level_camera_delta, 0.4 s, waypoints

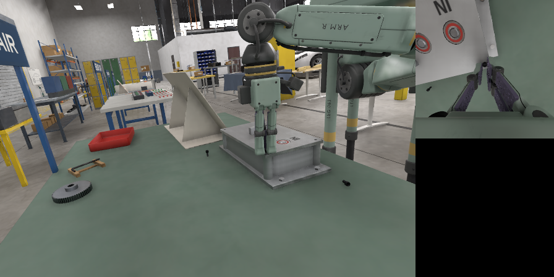R 103 186 486, 0 100 0, 7 0 -100, 9. Base. Camera 1139, -4 30 95, 99 12 0

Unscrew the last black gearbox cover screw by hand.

R501499498500463500491 B500500500
